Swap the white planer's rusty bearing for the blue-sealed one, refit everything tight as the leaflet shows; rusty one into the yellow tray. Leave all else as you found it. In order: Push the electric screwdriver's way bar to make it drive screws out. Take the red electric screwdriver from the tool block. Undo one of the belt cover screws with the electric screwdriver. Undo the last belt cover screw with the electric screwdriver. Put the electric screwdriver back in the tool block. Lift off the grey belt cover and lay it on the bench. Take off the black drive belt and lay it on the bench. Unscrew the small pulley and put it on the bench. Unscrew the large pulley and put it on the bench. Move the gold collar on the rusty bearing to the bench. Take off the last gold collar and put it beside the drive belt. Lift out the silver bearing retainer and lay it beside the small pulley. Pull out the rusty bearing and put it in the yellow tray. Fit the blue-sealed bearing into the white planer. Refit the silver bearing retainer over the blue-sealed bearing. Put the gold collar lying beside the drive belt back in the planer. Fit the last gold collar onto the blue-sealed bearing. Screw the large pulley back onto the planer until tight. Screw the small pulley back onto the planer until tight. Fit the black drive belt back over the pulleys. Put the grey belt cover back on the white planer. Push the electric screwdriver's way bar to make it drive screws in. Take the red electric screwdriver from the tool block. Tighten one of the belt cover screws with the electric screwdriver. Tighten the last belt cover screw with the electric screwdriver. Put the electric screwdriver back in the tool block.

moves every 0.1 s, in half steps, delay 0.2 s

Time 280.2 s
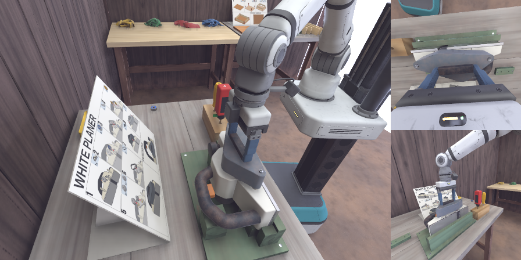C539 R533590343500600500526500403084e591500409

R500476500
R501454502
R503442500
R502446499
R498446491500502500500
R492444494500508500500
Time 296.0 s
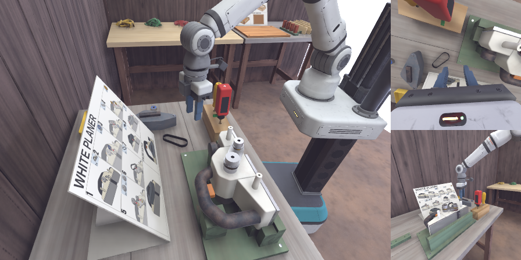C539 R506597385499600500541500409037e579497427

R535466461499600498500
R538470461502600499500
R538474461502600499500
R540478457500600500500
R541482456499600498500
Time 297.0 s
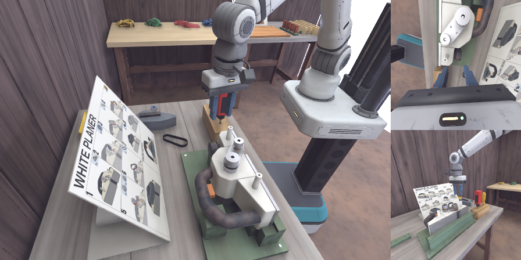C539 R526584363500600500402500480037e592492421

R537498460500580500500
R531500468500566500500
R520500477499546498500
R512500487499528498500
R506498495500514500500
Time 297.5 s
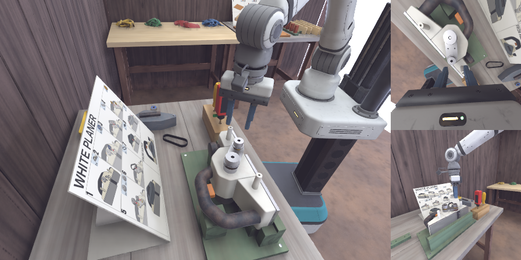C539 R534583354500600500410500543037e595492417

R503498497
R502500499500500500500
hold
hold
hold
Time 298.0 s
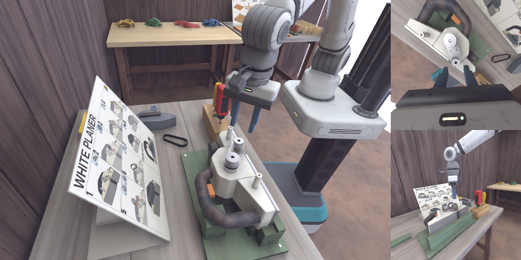C539 R535583353500600500413500548037e595492417

hold
R500520500
R500542500
R500558500
R499558498
R500544500
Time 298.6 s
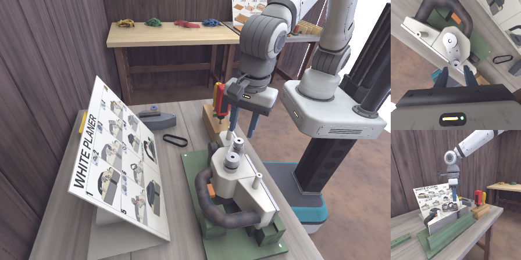C539 R535590353500600500412500548037e594494415

R500530500
R500512500
hold
hold
R500500500500500500463
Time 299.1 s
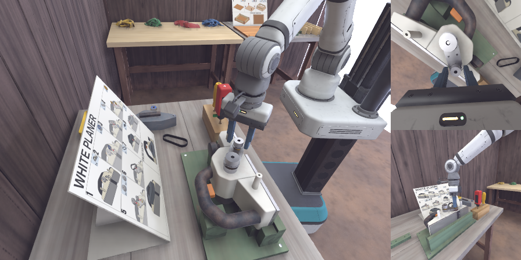C539 R535597353500600500412500548037e592496414

hold
hold
hold
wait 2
R500498500500454500490
R500498500500408500500
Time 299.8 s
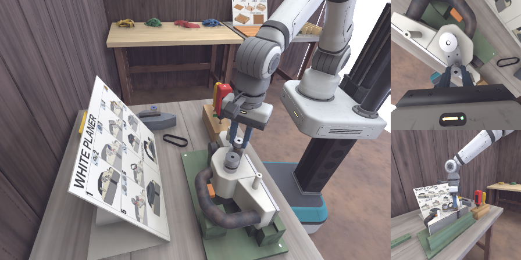C539 R535597353500600500412500548024e592496414

R500498500498380501500
R500498500498378501500
R500500500500378500500
R498500501500380500500
R498500501498380501500
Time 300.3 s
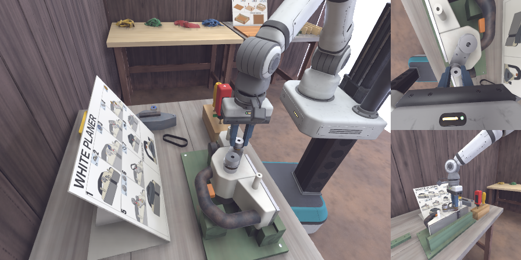C539 R535597353500600500405500470024e592496413

R498500501498380501500
R498500501498378501500
R497500500498378501500
R497500500498380501500
R497500500498380501500
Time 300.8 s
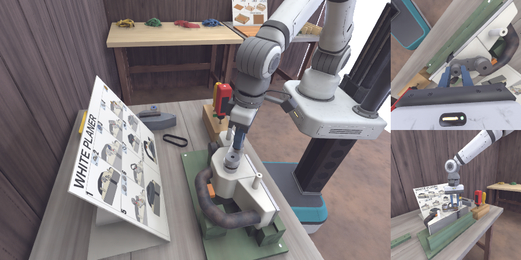C539 R535597353500600500478500402024e592496414

R499500498498380501500
R499500498498378501500
R499500498498378501500
R499500498498380501500
R499500498498380501500
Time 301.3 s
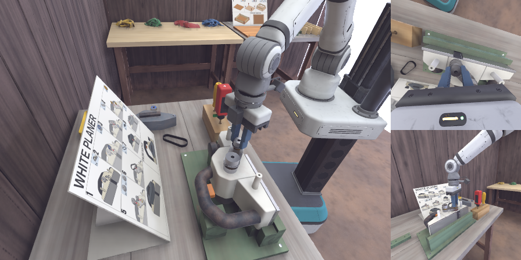C539 R535597353500600500573500432024e592496414

R499500498498380501500
R499500498500378500500
R499500498500378500500
R499500498498378501500
R499500498500380500500
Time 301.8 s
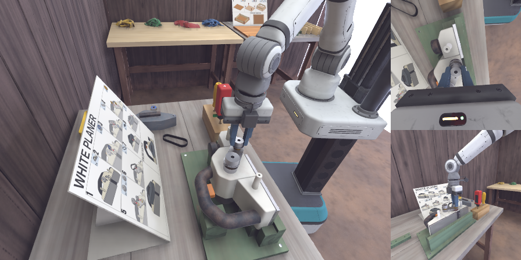C539 R535597354500600501596500528024e592496413

R500500497500380500500
R502500499500380500500
R502500499500380500500
R500500500499378498500
R500500500499378498500
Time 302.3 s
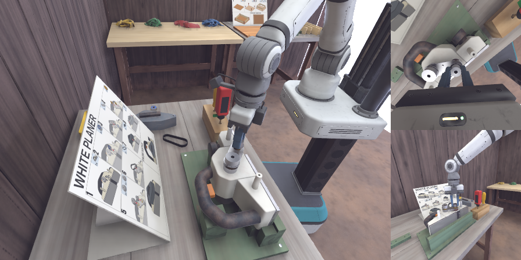C539 R535597353500600500525500597024e592496413

R500500500500386500510
R500500500500426500507
R500502500500468500500
hold
R500500500500508500500
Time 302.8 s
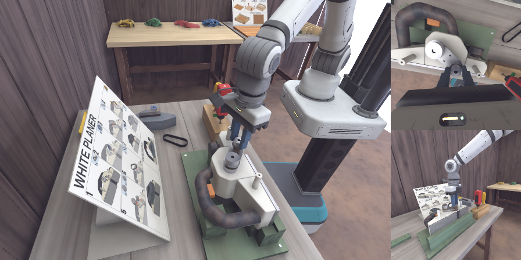C539 R535597353500600500443500582031e592496413

R500498500500548500500
R500498500500590500500
R500500500500616500500
R500500500500620500500
R500500500500620500500
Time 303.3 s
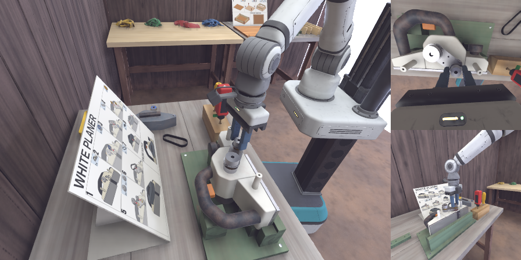C539 R535597353500600500479500598031e592496413

R501500502500622500500
R501500502500622500500
R500500500500622500500
R500498500500620500500
R500498500500620500500
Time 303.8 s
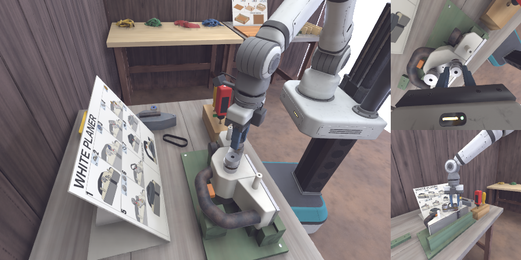C539 R535597353500600500574500567031e592496414

R502498499500620500500
R502500499500622500500
R500500500500622500500
R501500502499620498500
R500500500499620498500
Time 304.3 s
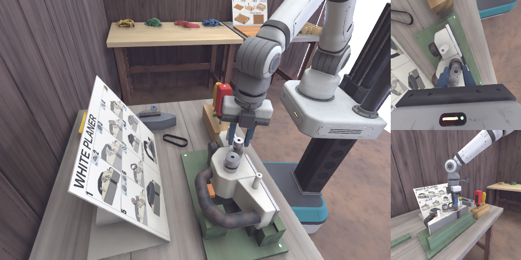C539 R535597353499600500595501470031e592496413

R500500500500622500500
R500500500502622499500
R501500502500620500500
R500500500500620500500
R500500500500620500500
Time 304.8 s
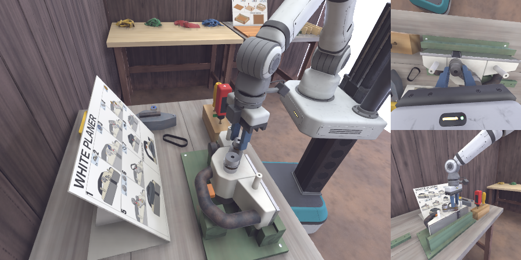C539 R535597353500600500522500402031e592496414

R500500500499622498500
R500498500500614500500
R500496500500574500500
R502498499500532500500
hold
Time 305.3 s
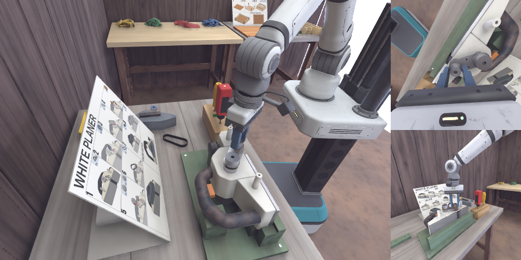C539 R535597353500600500430500429031e592496413

hold
R500498500
R500498500500498500483
hold
hold
hold
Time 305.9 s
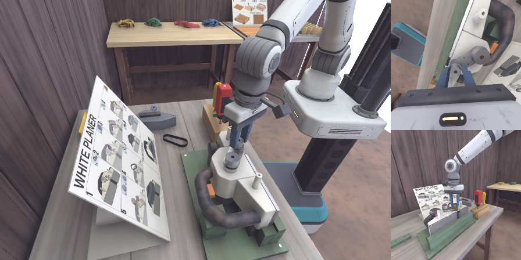C539 R535597353500600500426500433028e592496414

hold
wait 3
R500500500500454500500
R500500500500408500500
R500500500498382501500
R500500500498380501500
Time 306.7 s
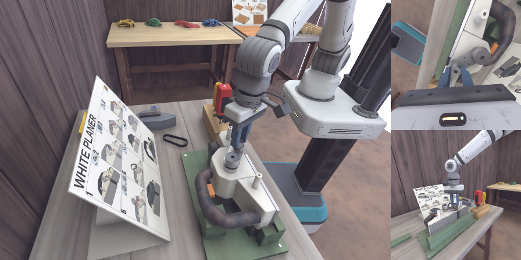C539 R535597353500600500440500420025e592496414

R499500498500378500500
R499500498500378500500
R499500498498380501500
R499500498498380501500
R499500498498378501500
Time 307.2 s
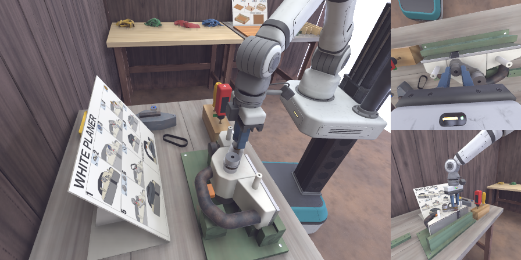C539 R535597353500600500538500408025e592496414

R499500498500378500500
R499500498500378500500
R499500498498380501500
R499500498498380501500
R499502498498380501500
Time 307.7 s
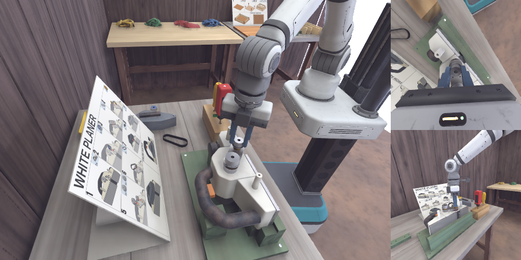C539 R535597353500600500599500487025e592496414

R499502498500378500500
R499502498500378500500
R500502500498378501500
R500502500498380501500
R500502500500380500500
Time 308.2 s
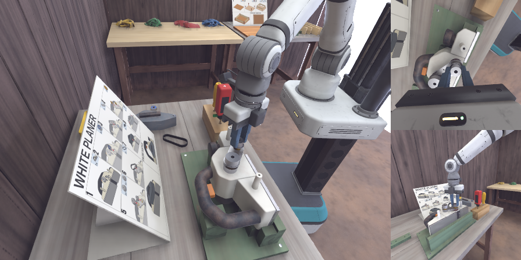C539 R535597353500600500562500579025e592496414

R500502500500378500500
R500502500500378500500
R500502500500386500510
R500502500500426500507
R500502500500468500500
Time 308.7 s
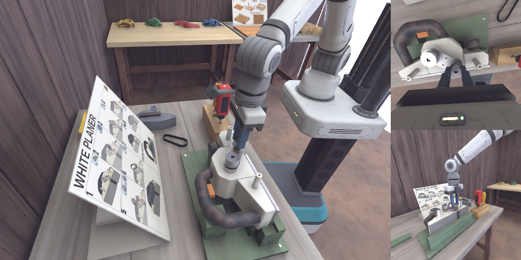C539 R535597353500600500463500593025e592496414

hold
R500500500500508500500
R500498500500548500500
R500498500500590500500
R500500500500614500500
